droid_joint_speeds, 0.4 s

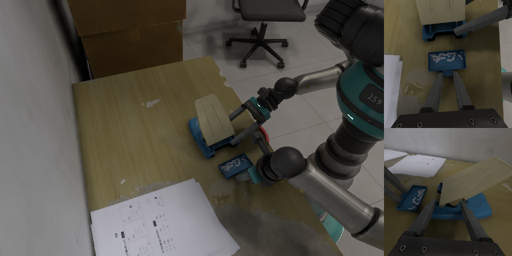R joints -52 -10 19 138 -141 27 -34, 260 -253 781, 88 -8 -46, -9 -100 0, 61. L joints 45 16 -70 103 57 -78 159, 311 -113 764, -4 -43 -90, -100 9 0, 25. Torso joints 191. Camera 680 124 1475, -38 -51 -77, -82 57 2

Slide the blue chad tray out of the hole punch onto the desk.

[0.00, 0.00, 0.00, 0.00, 0.00, 0.00, 0.00, 0.36, 0.00, 0.00, 0.00, 0.00, 0.00, 0.00, 0.00, 0.50, 0.000]
